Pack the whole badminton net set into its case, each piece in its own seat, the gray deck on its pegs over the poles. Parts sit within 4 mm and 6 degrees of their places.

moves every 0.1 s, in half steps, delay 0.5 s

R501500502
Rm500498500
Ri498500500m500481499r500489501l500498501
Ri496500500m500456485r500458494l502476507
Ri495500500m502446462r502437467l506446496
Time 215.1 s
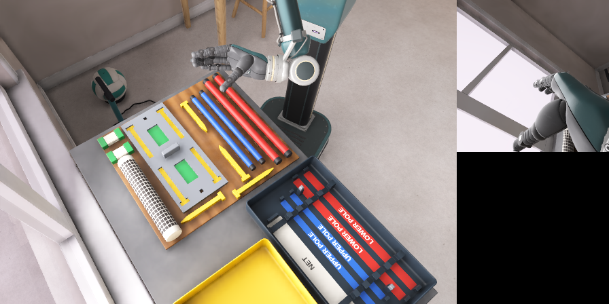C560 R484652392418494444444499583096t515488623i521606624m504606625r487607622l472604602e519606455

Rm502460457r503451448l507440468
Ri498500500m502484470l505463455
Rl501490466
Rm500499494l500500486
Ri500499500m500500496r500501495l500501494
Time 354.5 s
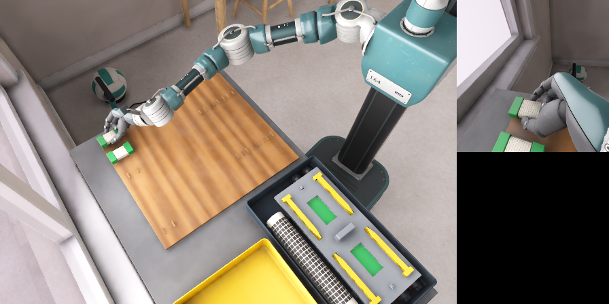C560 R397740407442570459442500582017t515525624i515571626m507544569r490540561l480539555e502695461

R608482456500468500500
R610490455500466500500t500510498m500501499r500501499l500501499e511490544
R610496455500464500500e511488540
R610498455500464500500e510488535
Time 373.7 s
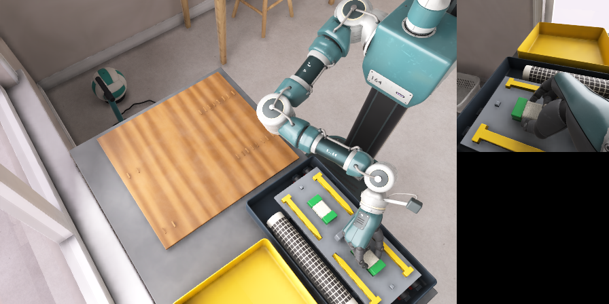C560 R584733303536580453418503443020t515522624i515568625m507545563r490542556l478541551e528703398

R501502502
hold
R503500501499500498500
R501494502493498495500
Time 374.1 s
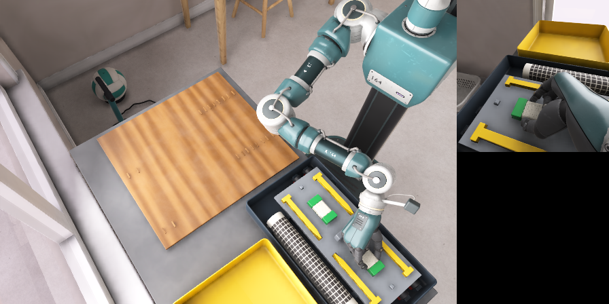C560 R584735303536580452418503443020t515522624i515568625m507545563r490542556l478541551e529704398

R499488503487498493500
R499488503488498495500
hold
hold
R503498501
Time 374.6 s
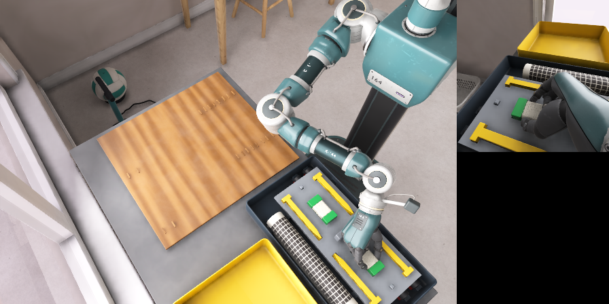C560 R584735303536579451418502442020t515522624i515569625m507545563r489542556l478541551e528704399

hold
hold
R502490499506500503500
R503482498513500507500
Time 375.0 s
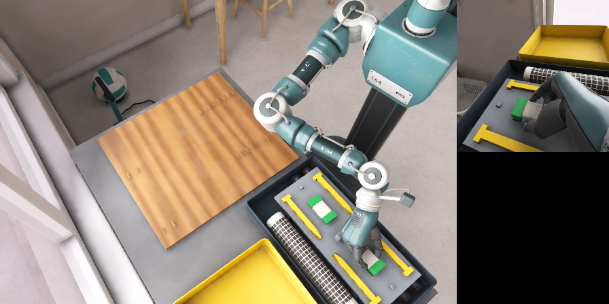C560 R584733303539575447419501441020t515522624i515569625m507545563r489542556l478541551e527706401

R505484497511500508500
R504496500
R501502502
hold
hold
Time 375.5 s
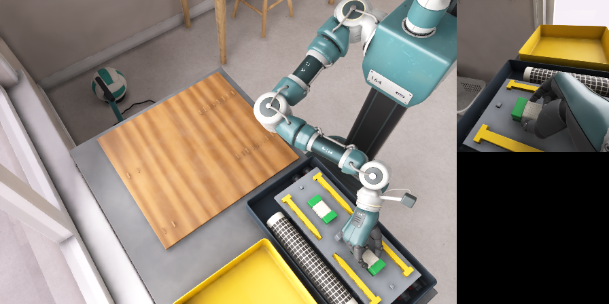C560 R584731303538578450419502442020t515522624i515569625m507545563r489542556l478541551e527703399

hold
R503504501
R502508499501500502500
R502510499502500503500
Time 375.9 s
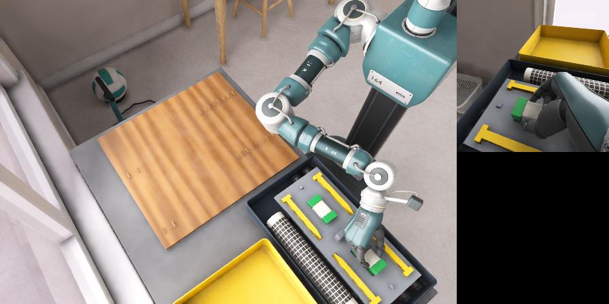C560 R584731303536580452419502442020t515522624i515569625m507545563r489542556l478541551e528702398

R503508501e502494495
R503510501501500502500
R501510502
R501510502
R501508502t500511498r500501500l500500499
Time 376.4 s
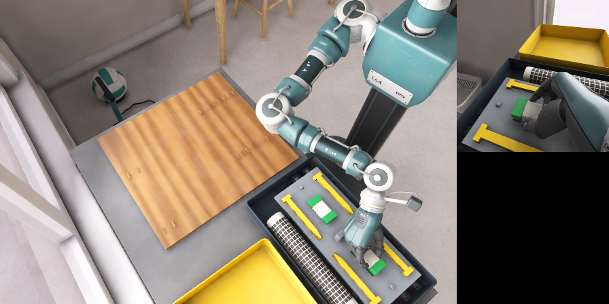C560 R584732303535581453419501442020t515522624i515569625m507545563r489542556l478541551e528703398

hold
R502502499
hold
hold
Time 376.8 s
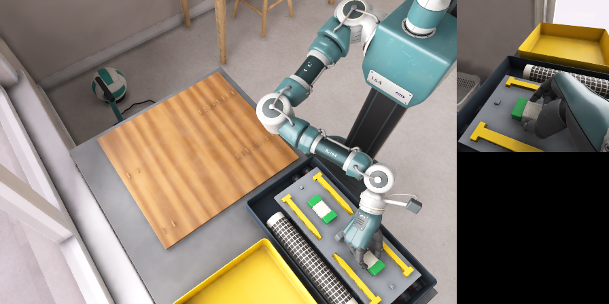C560 R584735303535581453419501441020t515522624i515569625m507545563r489542556l478541551e528703398

hold
hold
Rt500505499i501495499
R503502501t500501500i500499500
Rt500499500i500501500
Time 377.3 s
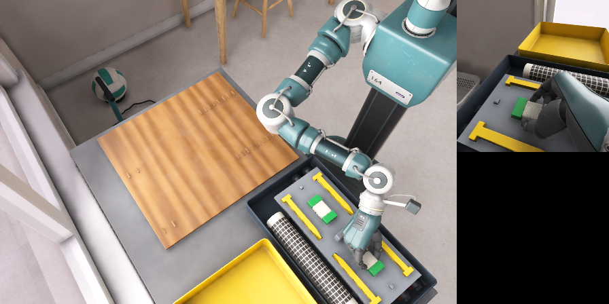C560 R584735303535581453419501441020t515522624i515569625m507545563r490543556l478541551e528703398

R503498501t500498500i500502500
R503484501t500498500i500502500
R501466502t500497500i500503500
R498442505t500492500i500509500m500499504r500498503l501498502
R493424516t500488500i500514500m500500506r500497504l501498505e483460498
R481412531t500484500i500517500m500500506r500498506l500499504e469454510
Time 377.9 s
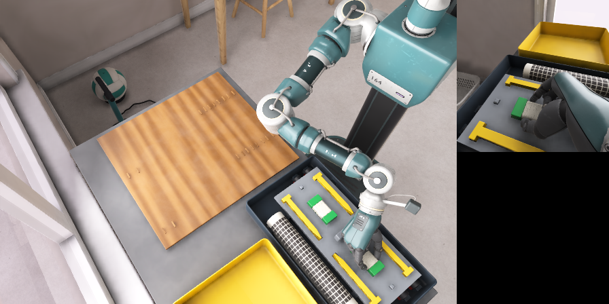C560 R584735303535581453419501442022t515521624i515570625m507545563r490543556l478541551e528703398

R470410544t500489500m499500506l500500506e462454521
R466418551m499499505l501500504e459460530
R467428548r500500502l501500503e464462529
R474444540m500499502r500500502
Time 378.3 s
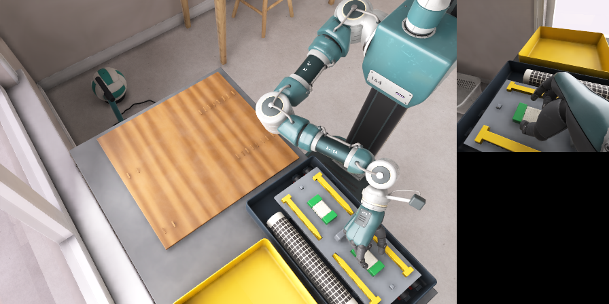C560 R583725304535581453419501442034t515513624i515580626m507544567r490541559l478540553e527698397

R482462529r500500502l500500501
R493480516r500500502
hold
hold
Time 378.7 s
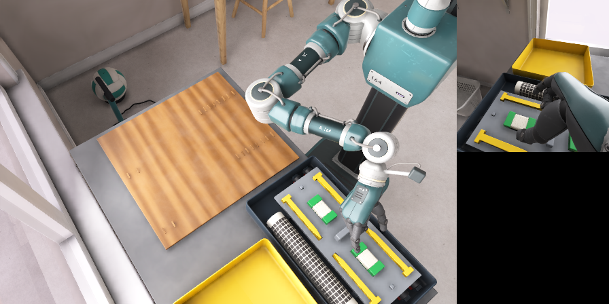C560 R576708314535581453419501442051t515502624i515591626m506544573r490540563l479539558e519690402

hold
hold
hold
R503500498
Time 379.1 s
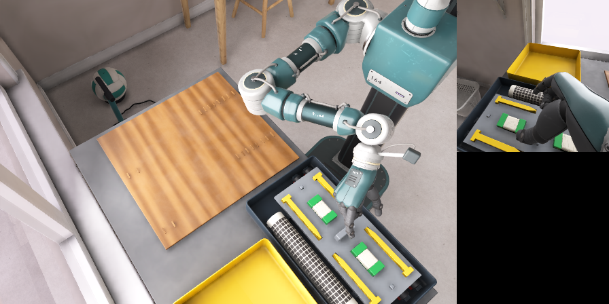C560 R574703318535581453419501442050t515502624i515591626m506543574r490540566l478539559e516687405

hold
hold
R503500501
hold
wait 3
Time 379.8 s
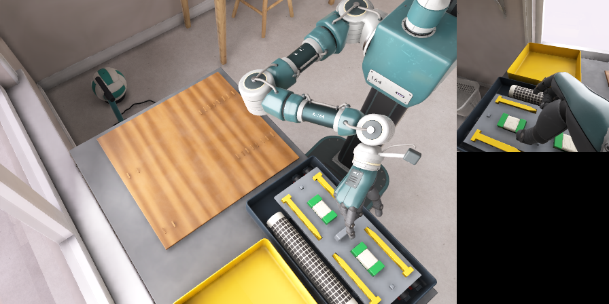C560 R574703317535581453419501442050t515502624i515591626m506543574r490540566l478539559e516687405

hold
hold
hold
hold
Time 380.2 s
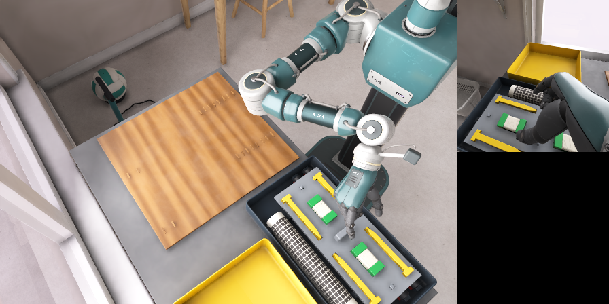C560 R574703317535581453419501442050t515502624i515591626m506543574r490540566l478539559e516687405

hold
hold
hold
hold
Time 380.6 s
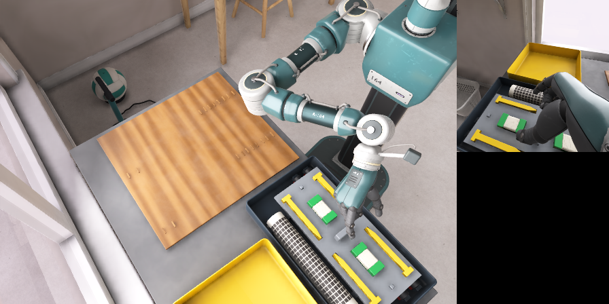C560 R574703317535581453419501442050t515502624i515591626m506543574r490540566l478539559e516687405

done
